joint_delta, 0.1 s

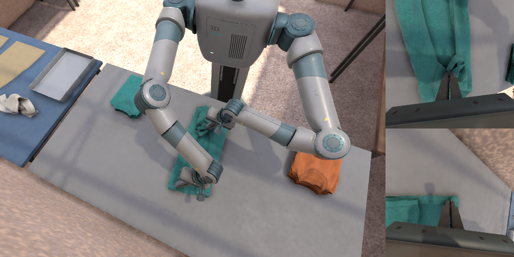R joints 93 -6 -126 68 83 -84 72, 704 -50 29, 24 -53 -82, 0 -84 54, 3. L joints 78 30 -101 134 67 -64 106, 384 2 44, -4 -37 -93, 0 -93 37, 4. Torso joints 694. Base. Camera 793 110 979, -37 -18 -91, -32 95 -6

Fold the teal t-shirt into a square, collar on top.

R495498506493495495497502 L501511499503502502492502 B500500500
